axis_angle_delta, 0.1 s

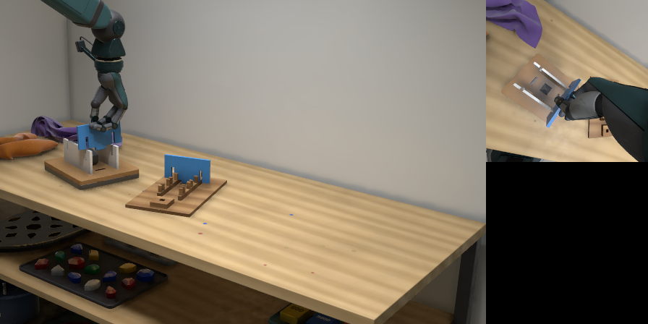R 545 -47 134, -56 23 -80, 74 -31 -60, 0, tips 41 59 114, 20 43 119, 5 45 116. Base. Camera -719 -1240 602, 81 50 -30, 54 -84 3

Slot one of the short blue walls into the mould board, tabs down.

position: -0.1 -0.1 -1.6; thumb: -0.6 0.1 0.1; index: 0.0 -0.2 -0.1; middle: 0.0 -0.1 0.0
base: 0.0 0.0 0.0
